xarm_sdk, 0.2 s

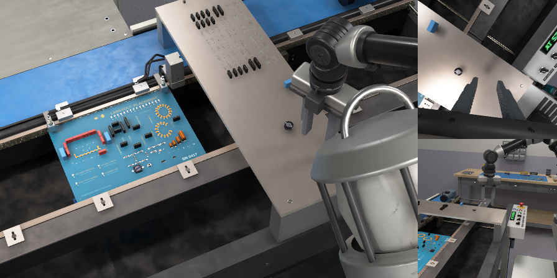R 467 -117 298, 2 -3 -100, -90 -43 0, 44. Camera -241 442 1441, 55 -24 -80, -42 -91 -1
arm.set_servo_cartesian([466.9, -117.4, 297.9, -179.9, -2.1, -64.2])
arm.set_gripper_position(294)

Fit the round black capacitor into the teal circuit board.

arm.set_servo_cartesian([501.7, -102.0, 298.9, -179.9, -2.2, -64.9])
